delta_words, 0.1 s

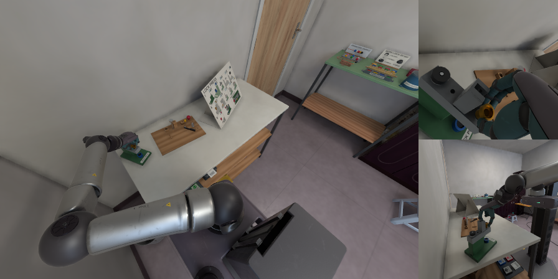R -412 677 465, 3 100 8, 22 -9 97, 17, tips 14 31 124, 24 62 124, 6 64 124, -11 43 56, -22 42 51. Base. Camera 805, 0 80 60, 100 0 0

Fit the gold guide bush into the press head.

R right 1 down 2 close 15t501516495i499493498m499492497r500500500l501499501 B500500500
